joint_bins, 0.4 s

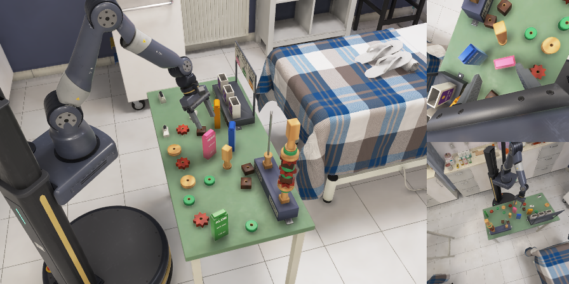R joints 33 39 96 -38 37 90, 411 -326 924, -2 -44 -90, -100 5 -1, 72. Torso joints 527. Base. Camera -528 -1029 1934, 59 42 -69, 55 -83 -4

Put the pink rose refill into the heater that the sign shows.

133 126 132 125 129 135 166 128 128 128 128
